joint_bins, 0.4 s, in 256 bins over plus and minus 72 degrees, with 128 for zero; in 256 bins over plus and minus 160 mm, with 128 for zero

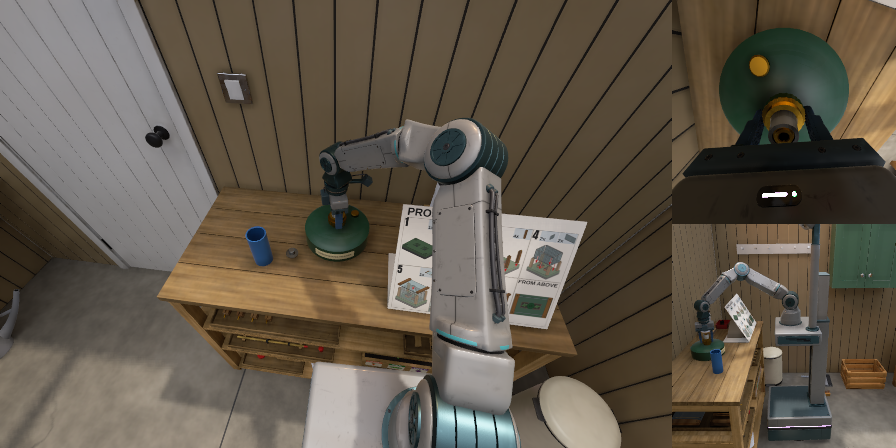R joints 5 55 44 86 -43 57 -55, 602 215 897, 0 0 -100, -96 -28 0, 56. Torso joints 543. Base. Head 6 49. Camera 1 157 1552, 66 7 -75, 10 -100 0

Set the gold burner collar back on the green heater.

117 121 108 129 147 120 202 107 128 128 128 128 128 128
